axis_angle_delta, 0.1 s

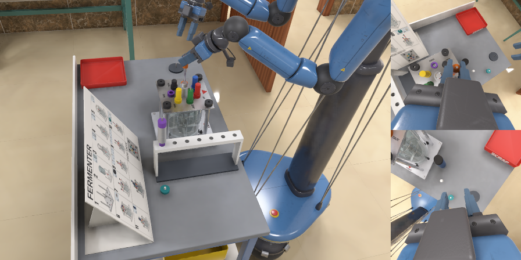R 474 -302 228, 33 27 -90, 64 -77 0, 40. L 533 -50 290, 55 -43 -71, -62 -78 0, 17. Base. Camera 778 896 959, -21 -66 -72, -97 24 7

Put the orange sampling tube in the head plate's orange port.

right position: 0.0 0.0 0.0
left position: 0.0 0.1 -3.2; rotation: -0.44 -0.88 0.16 0.3; gripper: 0.0
base: 0.0 0.0 0.0
